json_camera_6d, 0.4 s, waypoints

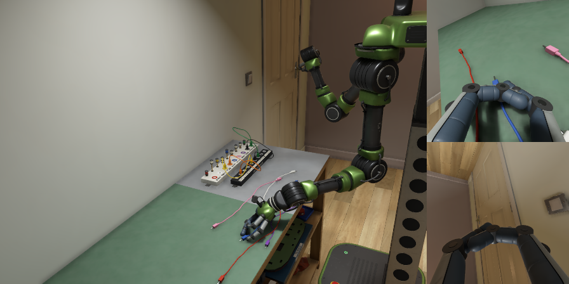R 558 -436 2012, -12 18 98, -99 3 -13, 0, tips 0 -17 145, 12 -21 97, -12 20 147. L 122 345 1245, -70 68 -23, -32 0 95, 0, tips 0 16 145, 12 21 97, -12 -20 146. Base. Camera 1624, -7 -92 -39
{"right": {"position": [0.558, -0.436, 2.012], "rotation": [0.049, 0.983, -0.176, -0.991, 0.026, -0.130], "gripper": 0.000, "thumb": [0.000, -0.017, 0.145], "index": [0.012, -0.021, 0.097], "middle": [-0.012, 0.020, 0.147]}, "left": {"position": [0.122, 0.345, 1.245], "rotation": [-0.644, -0.734, -0.219, -0.317, -0.005, 0.949], "gripper": 0.000, "thumb": [0.000, 0.016, 0.145], "index": [0.012, 0.021, 0.097], "middle": [-0.012, -0.020, 0.146]}, "base": [0.000, 0.000, 0.000]}

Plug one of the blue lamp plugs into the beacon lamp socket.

{"right": {"position": [0.557, -0.437, 2.011], "rotation": [0.049, 0.983, -0.176, -0.991, 0.026, -0.130], "gripper": 0.000, "thumb": [0.000, -0.017, 0.145], "index": [0.012, -0.021, 0.097], "middle": [-0.012, 0.019, 0.146]}, "left": {"position": [0.122, 0.349, 1.247], "rotation": [-0.651, -0.728, -0.216, -0.313, -0.002, 0.950], "gripper": 0.000, "thumb": [0.000, -0.001, 0.141], "index": [0.012, 0.021, 0.098], "middle": [-0.012, 0.002, 0.139]}, "base": [0.000, 0.000, 0.000]}
